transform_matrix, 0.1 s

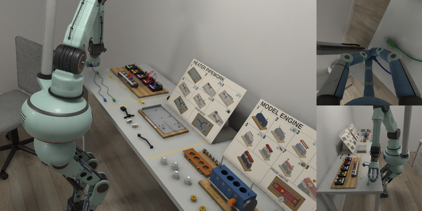R 231 474 67, 9 68 -72, -10 -72 -69, 2, tips 0 -4 144, 11 4 146, -12 5 146. Base. Camera -364 -1293 807, 48 73 -48, 86 -50 9
matrix: 0.991 -0.097 0.094 0.231 -0.135 -0.718 0.683 0.474 0.001 -0.689 -0.724 0.067; gripper: 0.002; thumb: 0.000 -0.004 0.144; index: 0.011 0.004 0.146; middle: -0.012 0.005 0.146
base: 0.000 0.000 0.000

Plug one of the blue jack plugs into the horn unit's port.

matrix: 0.992 -0.073 0.107 0.246 -0.126 -0.731 0.671 0.451 0.030 -0.679 -0.734 0.113; gripper: 0.003; thumb: 0.000 0.004 0.139; index: -0.012 -0.004 0.132; middle: 0.010 -0.003 0.132
